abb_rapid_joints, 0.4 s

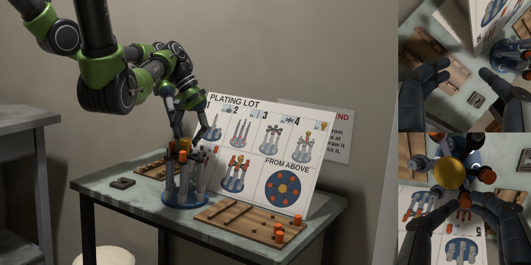R joints -19 10 92 -40 -102 -94, 516 -144 1005, -2 2 -100, -25 97 2, 16, tips 0 -17 145, 12 16 146, -12 16 146. L joints -12 35 48 50 -104 51, 610 -17 1009, 3 -34 -94, -75 -63 20, 44, tips 0 31 145, 12 -30 147, -12 -30 147. Torso joints 822. Camera -467 -916 1389, 77 58 -28, 61 -80 3
T_ROB_R: MoveAbsJ [-18.6,9.6,91.7,-39.6,-102.0,-94.3], vmax, fine, tool0;
T_ROB_R: g_MoveTo 15.8;
T_ROB_R: Set_thumb [0.0,-17.1,145.1];
T_ROB_R: Set_index [11.5,16.2,146.5];
T_ROB_R: Set_middle [-11.5,15.5,146.3];
T_ROB_L: MoveAbsJ [-11.6,35.4,48.4,50.1,-104.4,50.6], vmax, fine, tool0;
T_ROB_L: g_MoveTo 43.8;
T_ROB_L: Set_thumb [0.0,30.8,145.3];
T_ROB_L: Set_index [11.5,-30.0,146.7];
T_ROB_L: Set_middle [-11.5,-30.3,146.8];
Set_torso [821.8];

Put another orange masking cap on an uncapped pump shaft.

T_ROB_R: MoveAbsJ [-16.0,9.0,100.0,-40.7,-106.2,-101.4], vmax, fine, tool0;
T_ROB_R: g_MoveTo 21.6;
T_ROB_R: Set_thumb [0.0,-20.2,145.2];
T_ROB_R: Set_index [11.5,19.2,146.5];
T_ROB_R: Set_middle [-11.5,18.5,146.3];
T_ROB_L: MoveAbsJ [-11.6,35.4,48.5,50.1,-104.4,50.7], vmax, fine, tool0;
T_ROB_L: Set_thumb [0.0,30.4,145.2];
T_ROB_L: Set_index [11.5,-29.7,146.6];
T_ROB_L: Set_middle [-11.5,-30.3,147.0];
